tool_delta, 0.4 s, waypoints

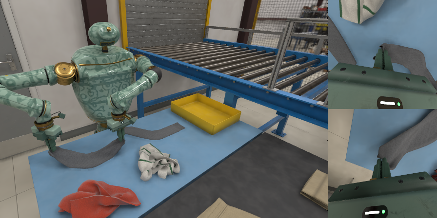R -502 572 678, 0 100 0, 98 0 -20, 2. L -200 571 764, 1 100 0, -69 1 -72, 3. Base. Camera 655, 1 46 89, 100 -3 0

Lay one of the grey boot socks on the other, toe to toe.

R520575430501500503498 L551459428500500503497 B500500500
